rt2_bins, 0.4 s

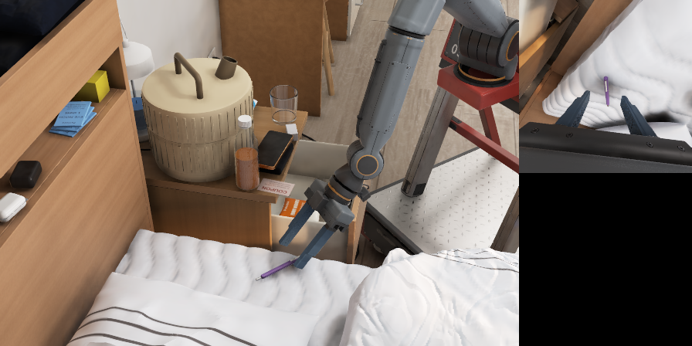R 797 127 532, 63 -8 -77, 13 99 0, 70. Camera 1400 1072 1638, -38 -69 -62, -86 50 -3

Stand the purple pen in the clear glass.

0 132 128 114 129 128 127 166
